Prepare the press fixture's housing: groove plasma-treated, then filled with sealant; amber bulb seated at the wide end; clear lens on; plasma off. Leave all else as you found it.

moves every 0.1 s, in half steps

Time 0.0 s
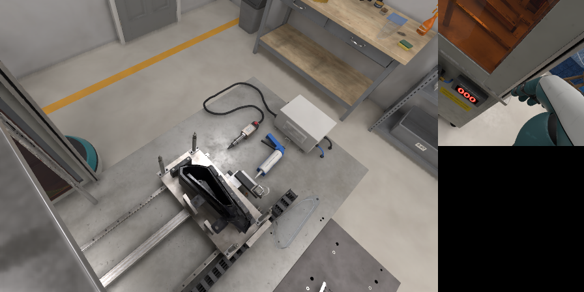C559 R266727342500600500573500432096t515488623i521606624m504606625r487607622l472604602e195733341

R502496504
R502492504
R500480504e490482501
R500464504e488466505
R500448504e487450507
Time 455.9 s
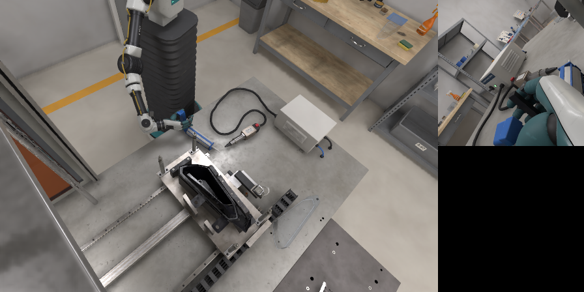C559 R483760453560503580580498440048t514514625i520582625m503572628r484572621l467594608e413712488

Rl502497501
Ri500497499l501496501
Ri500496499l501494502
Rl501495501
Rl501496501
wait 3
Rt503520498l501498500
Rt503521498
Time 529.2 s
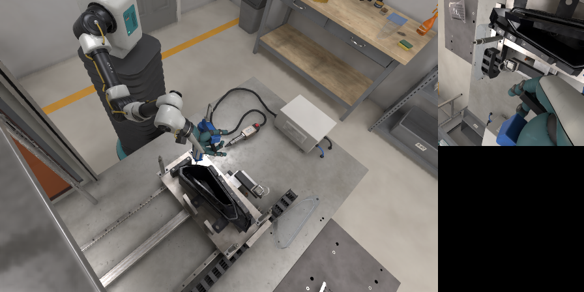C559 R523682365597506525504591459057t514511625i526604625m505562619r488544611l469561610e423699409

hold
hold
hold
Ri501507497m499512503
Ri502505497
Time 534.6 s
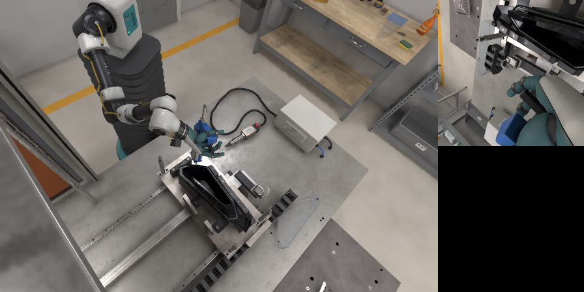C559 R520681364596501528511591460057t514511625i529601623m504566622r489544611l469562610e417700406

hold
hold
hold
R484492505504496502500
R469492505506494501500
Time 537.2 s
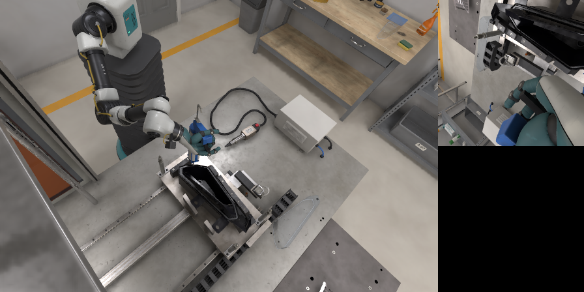C559 R516681364595499531513592462035t513511625i524578624m505545610r489543611l470562610e411699403

Ri499487498m501492492
hold
hold
Ri498488496m500493491
Ri498494501m500493491
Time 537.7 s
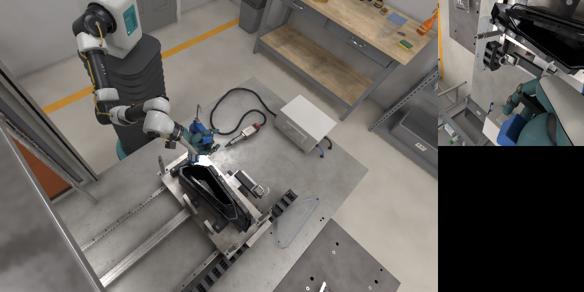C559 R516681364595499531513592462026t512511625i523565622m506538602r489542610l471562610e411699403

Ri499498502
Rt500512500i500501502m500496495
Rt500513500i500497500l502494499
hold
Rm500496496l501494499
Ri499496499
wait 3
Ri500508500m500508509
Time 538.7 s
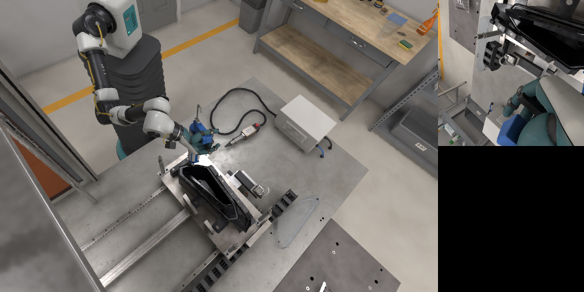C559 R516681364595499531513592462026t512511625i522566624m505537601r489541610l471561610e411699403

Ri500513502
Ri500513502m500509508
Ri501514501m500510508
Rt498512500i501514500m500510507
Ri502514499m499511507r501496498
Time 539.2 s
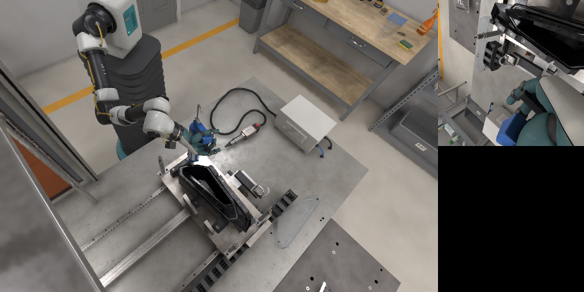C559 R516681364595499531513592462046t513511625i523590626m505554616r489543611l470562610e411699403

Rt497511500i502514498m499511506l503493499
Ri503513497m499512505l504494499
Ri502513497m500511504r502495497l507495499
hold
hold
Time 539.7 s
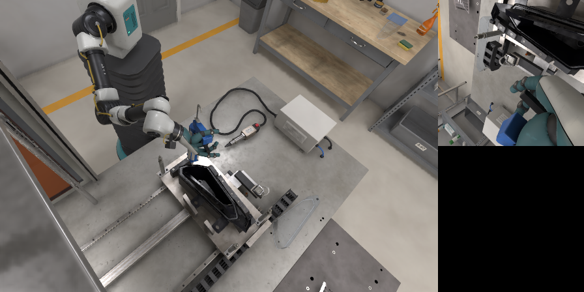C559 R516681364595499531513592462062t513512625i526609622m504569623r489543611l470562610e411699403

R490496505500498502500
R483496507498496502500
R483496507
R490492505502498504500
hold
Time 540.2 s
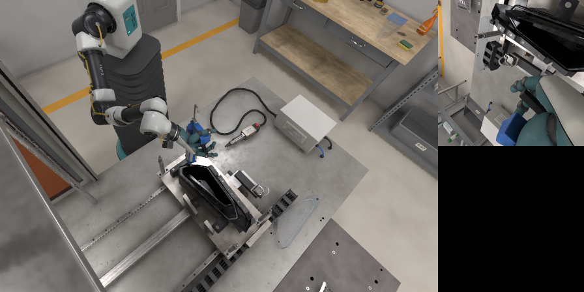C559 R514681364594499533515591461063t513512625i526609622m504570623r489543611l471563610e407699402

hold
hold
hold
R498494504i495496502m500494501
Ri495487504m500489496
Ri498487504m500488495
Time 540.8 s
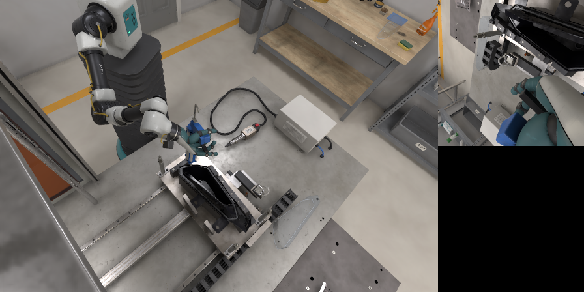C559 R514681364594499533515591461058t513512625i522605624m504564623r489543611l471563610e407699402

Ri502486503m500488494
Ri503486502m500489494
Ri504485502m501489493
Ri504485501m501490493
Ri503485500m500490492
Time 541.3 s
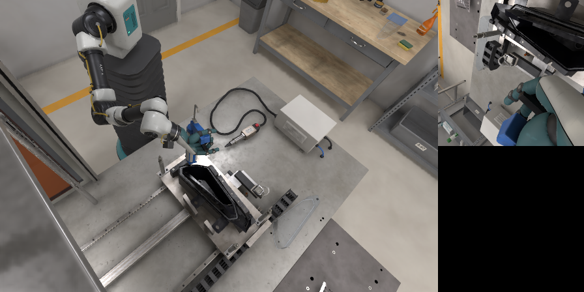C559 R514681365594499533514591461038t512512625i527584628m505546612r489542610l471563610e407699402

Rt499511500i500486500m500491492
Rt499512500i499492500m500492491
Rt500512500i499497500m500492491l502493499
hold
R498494504500500502500m501493491
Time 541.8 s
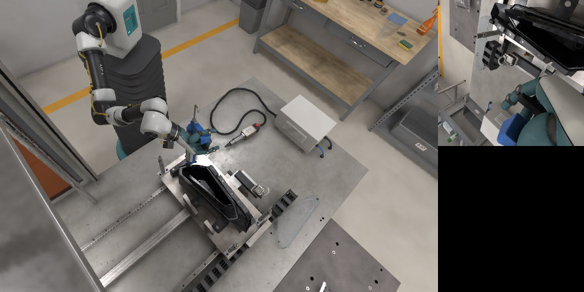C559 R514681364594499533514591461030t512512625i527576628m505537602r490540609l471561610e407699402

Ri500495500m501493491
Ri500492499
Ri500491499m501494492
Ri501514500m500507508l503495499
Ri501514501m499508509
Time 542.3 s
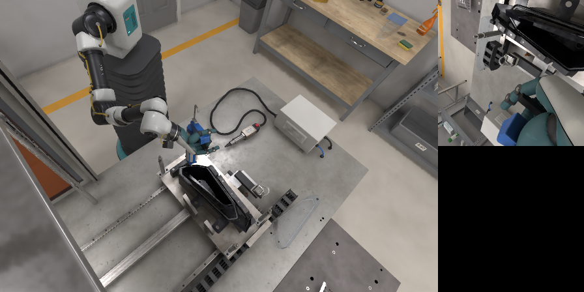C559 R514681365594499533515591461030t512512625i528575628m507537602r490540609l472561610e407699402

Rt499512500i502514500m498509509
Ri503514498m498510508
Ri504513497m498510507
Ri505513497m500511507l503493499
Ri505513495m501511506
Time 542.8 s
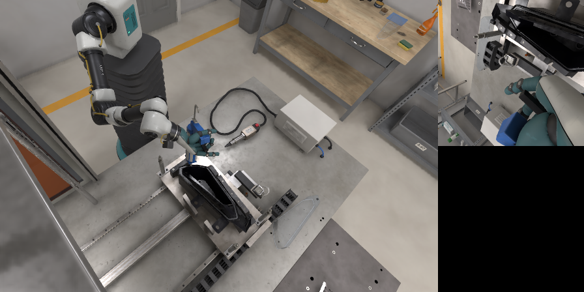C559 R514681364594499533515591460051t513512626i533601625m503554617r489543610l471563610e407699402

Rt497511500i504513495m501512506r501495497l504493499
Ri502513494m500512505
hold
hold
R497492506506498505500
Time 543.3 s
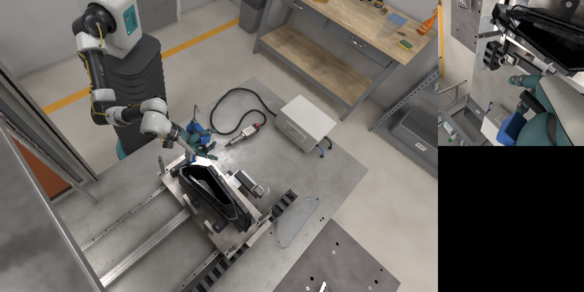C559 R514681364594499533515591460067t513512626i537618618m504569624r489543610l470563611e407699402

R495490508508496505500
hold
hold
hold
Ri491495504m500494502
Ri490488506m500488495
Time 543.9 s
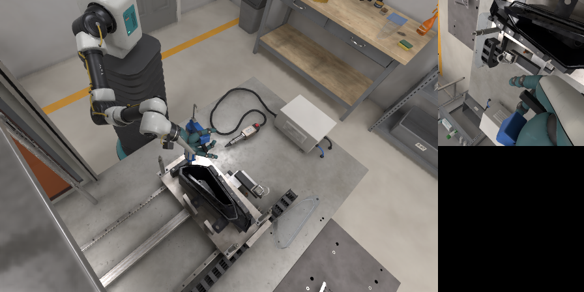C559 R513681365594499535515592463064t513512626i531615620m504566625r489543610l470563611e407698402

Ri490488506m500488495
Ri494487504m501488494
Ri498486504m501489493
Ri501486503m501489493
Ri504486502m500490492
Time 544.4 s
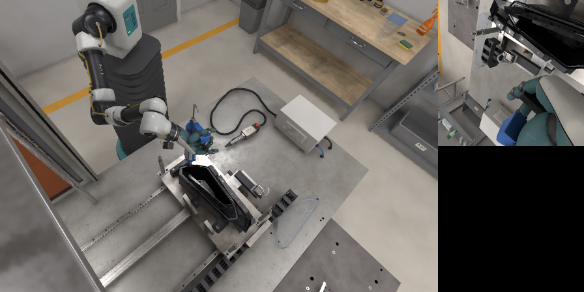C559 R513681365594499535515592463044t512511626i525594627m505547614r489542610l470563611e407698402

Ri504485502m500491492
Ri502485501
Rt499512500i499486500m500496497
Rm500500501l504493499
Rt500512500i498495500m500501502
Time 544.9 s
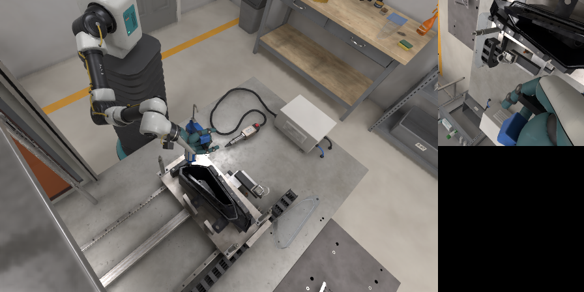C559 R513681365594499535515592463033t511512626i527578628m505541609r489541609l471562611e407698402

hold
Ri494491499m500492491
Ri495488498
Ri496490499m500494494
Ri499497500m500497499
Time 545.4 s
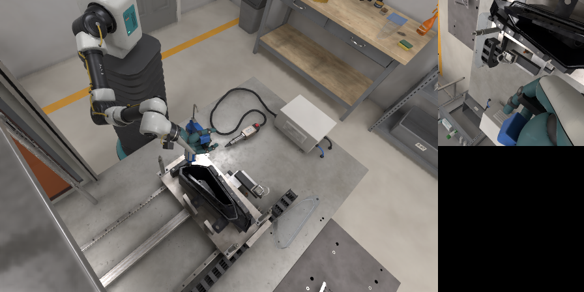C559 R513681365594499535515592463028t511512626i522571627m505537604r490540609l471562611e407698402

Rt499513500i499499500m500498500
Ri499497499
Ri498496499m500498499l503493499
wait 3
Ri500512500m500509508
Ri499513501
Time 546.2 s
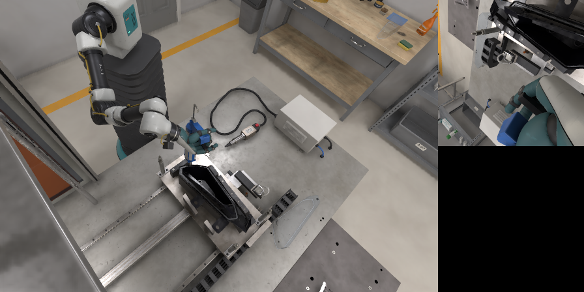C559 R513681365594499535515592463034t512512626i520578627m505543610r489541609l470562611e407698402

Ri500514500m500510508
Rt497513500i500514499m500511507
Ri501514498m500511507
Ri501514497m500512506r501495497l505493499
Ri501514497m500511505
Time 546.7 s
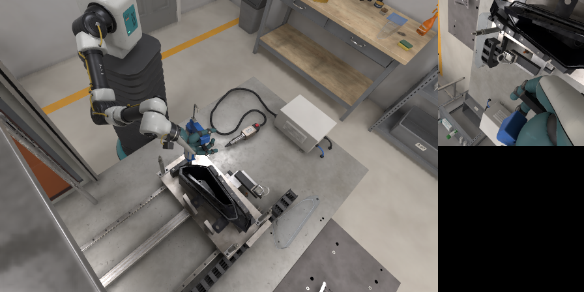C559 R513681365594499535515592463052t513512626i520599625m505558620r489542610l469563611e407698402

Rt496512499i501512496m500511503
Ri500508498m500510502
hold
hold
hold
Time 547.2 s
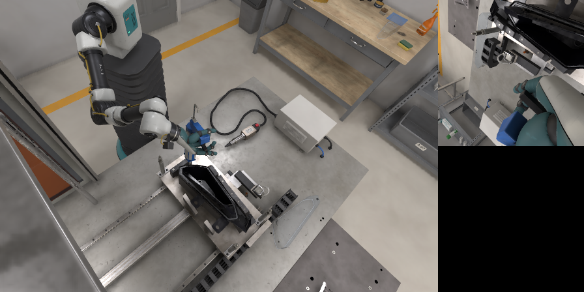C559 R513681365594499535515592463064t513513626i520612622m505572624r489542610l470563611e407698402

R490494499502498504500
R482496496
R482496496
hold
hold
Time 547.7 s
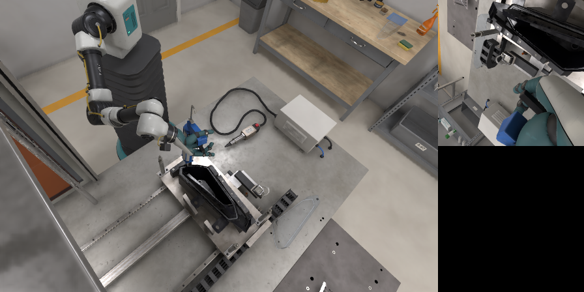C559 R511681364593499536515591463064t513513626i520611622m505572624r489542610l470563611e404697400

hold
hold
hold
Ri501496502m498494502
Ri501488504m499488495
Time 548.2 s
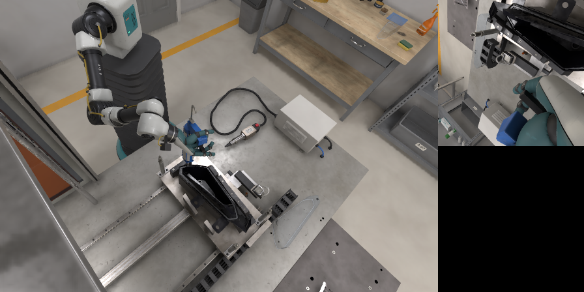C559 R511681364593499536515591463061t513513626i521609623m504569625r489542610l470563611e404697401

Ri502486504m500488495
Ri504486504m501488495
Ri504486503m501489494
Ri504486502m500489494
Ri504485502m500490493
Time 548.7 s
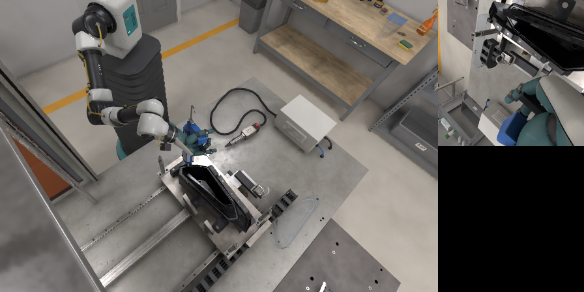C559 R511681364593499536515591463041t511512625i526588628m505549615r489541610l470563611e404697401

Rt498512499i503485500m500490492
Rt499512500i501486500m501491492l503492499
Rt500512500i499490500m500491491
Rt500512500i500497500m500492491
hold
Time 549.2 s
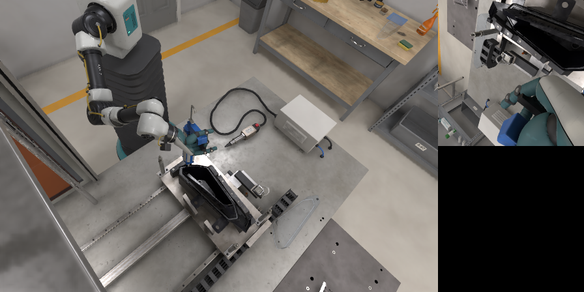C559 R511681364593499536515592463030t511512625i529578629m505536602r490539609l471562611e404697401

Rm500493491
Ri495497500m500493491
Ri494487499
Rm500494492
Rt499513500i498491499
Ri499496499
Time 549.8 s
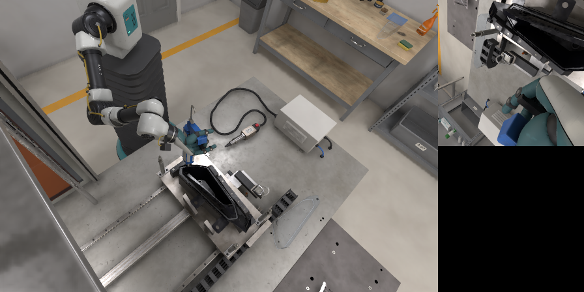C559 R511681364593499536515591463027t511512625i524571628m505535601r490539608l471562611e404697401

Ri500498500
Ri500499500l502494499
hold
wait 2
Ri501514500m500508509
Ri500512501
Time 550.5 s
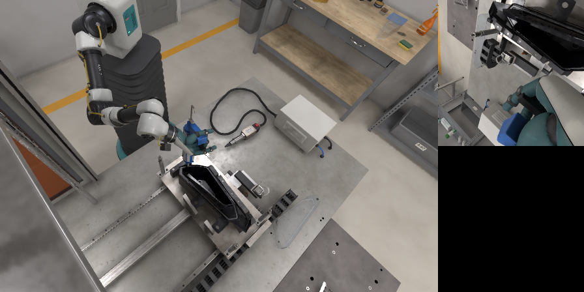C559 R511681364593499536515591463034t511511625i524581628m505539605r490539609l470562611e404697401

Ri501514500m500509509
Rt498513500i501514498m500510508
Ri502514497m500510508
Ri503513496m500511507
Ri504513495m500511506r501495497l504493499
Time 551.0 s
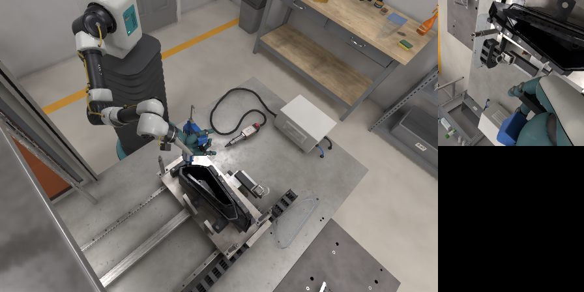C559 R511681364593499536515591463052t512512626i526602625m505553617r489541610l469563611e404697401

Rt497512500i504511496m500512506
hold
Ri499503499m500509503
Ri498498501
hold
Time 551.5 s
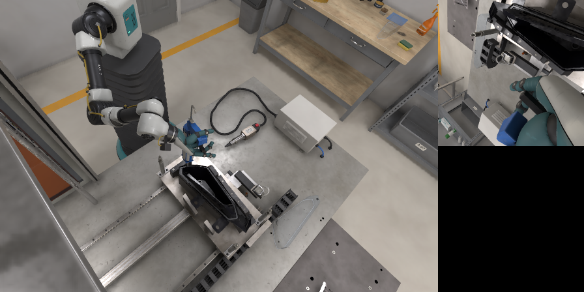C559 R511681364593499536515591463064t512511626i528611622m505569624r489542610l469563611e404697401

Ri499499500
R492494503504498502500
R482494500504496502500
R478494498504496502500
R484494501
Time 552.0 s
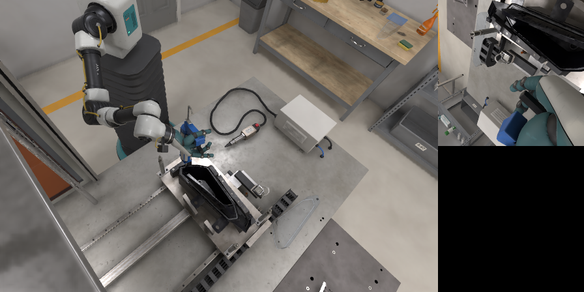C559 R509681363593498537517592464064t512511626i527610622m505570624r489542610l469563611e401696399

hold
hold
hold
hold
Ri494495502m499493501
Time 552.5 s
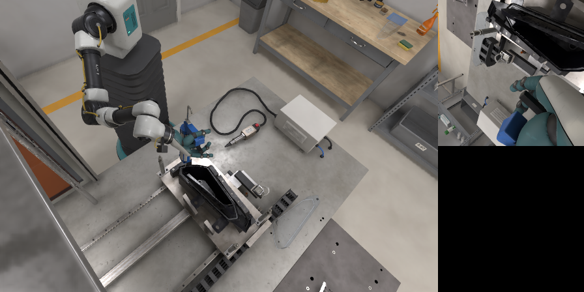C559 R509681363593498538517592464064t512511626i527610622m505570624r489542610l469563611e400696399

Ri494487504m499488496
Ri497487504m500488495
Ri502486503m500488494
Ri503486502m500489493
Ri503486502m500489493
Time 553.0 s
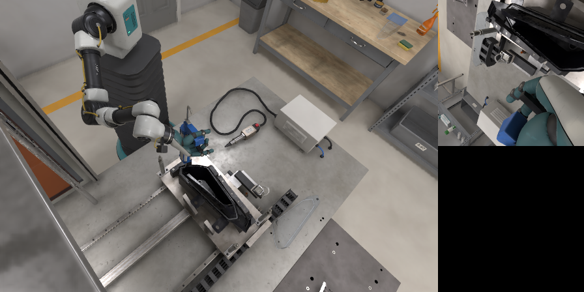C559 R509681363593498538517592464043t511511626i524589627m504550616r489542610l469563611e400696399

Ri503485501m501490493
Ri503485500m501490492
Ri502486499m501491491
Rt499513500i499486499m501491491
Ri496487498m499492491l503493499
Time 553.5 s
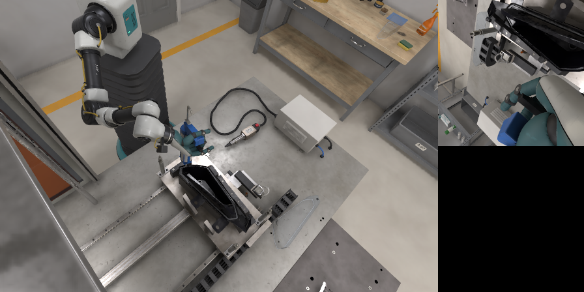C559 R509681363593498538517592464028t510511626i527572627m506537604r490539609l470563611e400696399

Rt500512500i494487498m499493491r501497498
hold
Ri502509501m500505507
Ri503513502m500509509
Ri503514501m500509509
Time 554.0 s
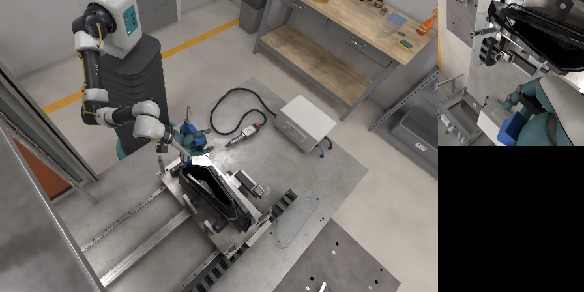C559 R509681363593498538517592464035t511511626i526579628m505542609r490540609l470562611e400696399

Rt499512500i504514500m500510508
Ri505513499m500510508
Rt498512500i506513498m500511507l504494499
Ri505513497m500512506
Rt497512500i503513496m500512506r502495497l505494499
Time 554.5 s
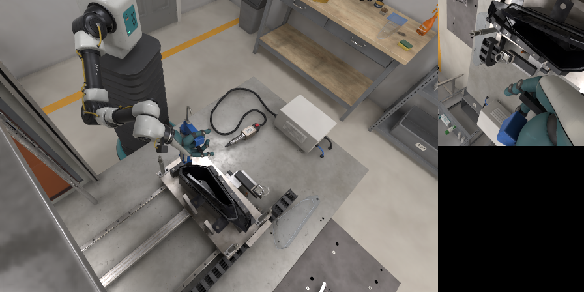C559 R509681363593498538517592464055t511511626i533602625m505559621r489541610l469563611e400696399

Ri500514495m500512505
hold
Ri499505498m500507501
Ri500502499
hold
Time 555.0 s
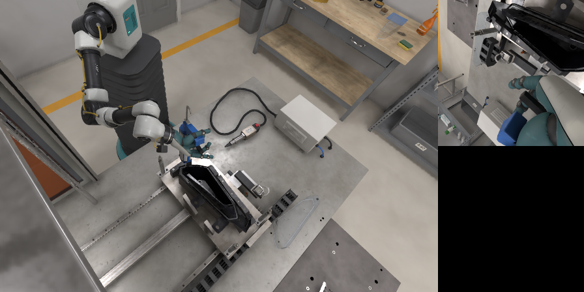C559 R509681363593498538517592464067t511510626i532613621m505571625r489542610l468563611e400696399

Ri500501500
hold
R496494504i500501500
R494492503
R492490501
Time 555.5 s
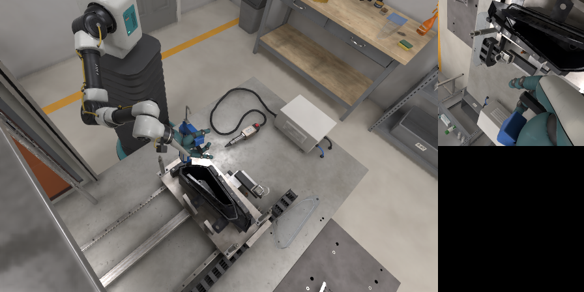C559 R508681363593498538517592464068t511510626i532614620m505572625r489542610l468563611e400695399

R486490499
R482494498
R486496501502498504500
hold
hold
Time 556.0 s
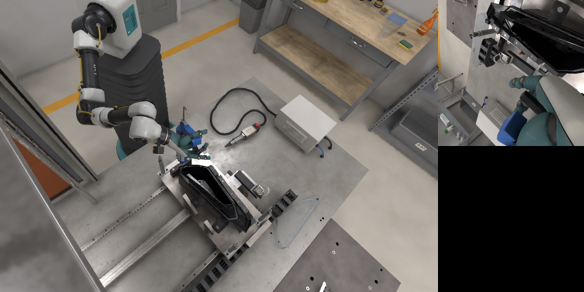C559 R506681362592498538517592464068t511511626i533615620m505572625r489542610l468563611e397694397

hold
hold
hold
Ri491489505m499494502
Ri491488505m499488495
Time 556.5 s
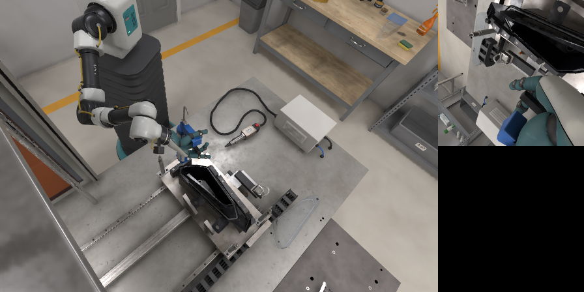C559 R506681363592498538517592464066t511511626i530612621m505571626r489542610l468563611e397694398

Ri493487505m500487495
Ri499486504m501488495
Ri502486503m501489494
Rm500489493
Rt498513500i501495501m500489493
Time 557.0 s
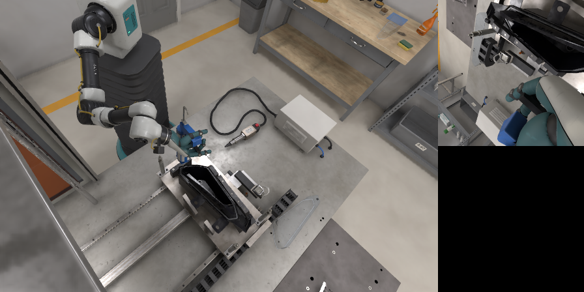C559 R506681363592498538517592464044t511511626i526592628m505549615r489541609l468562611e397694398

Ri501501500m500490492
Rt499513500m500491492
Ri500499500m500491491
Rm501492491l505494499
hold
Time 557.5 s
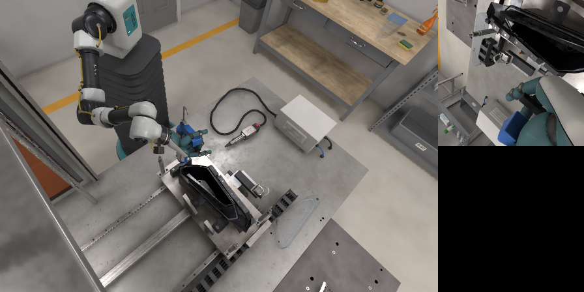C559 R506681363592498538517592464041t511511626i526593628m505540605r489540609l469562611e397694398

Ri500498500m500492491
Ri496500500m500493491
Ri496498500
Rm500494494
Rm500495495
hold
Rm500495496
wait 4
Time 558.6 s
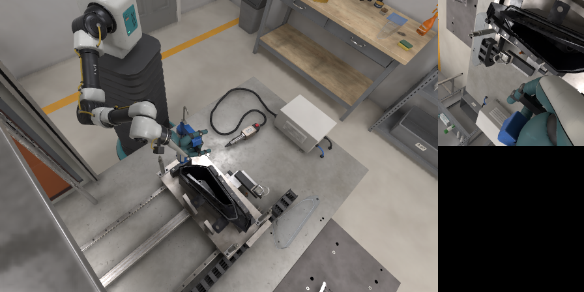C559 R506681363592498538517592464038t511511626i522590628m505539602r489540609l469561611e397694398

Ri499513497m500509508
Ri500514497
Ri500514496m500509508
Ri501513495m500510507
Rt497512500i501513495m500510507
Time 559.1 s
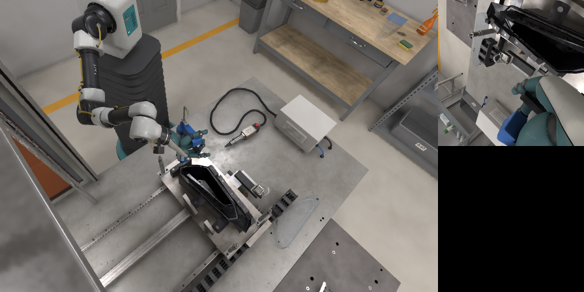C559 R506681363592498538517592464055t512511626i522611622m505552614r489542610l469562611e397694398

Ri501510496m500511507
Rm500511506
Ri500502499m500512505
hold
hold
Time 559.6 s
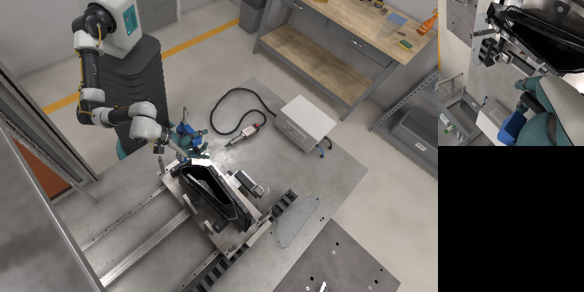C559 R506681363592498538517592464068t512511626i523618618m505569622r489542610l468562611e397694398

hold
Rt495496498m500503500
Rt497502498
hold
Rt500509499r502496498l504496499
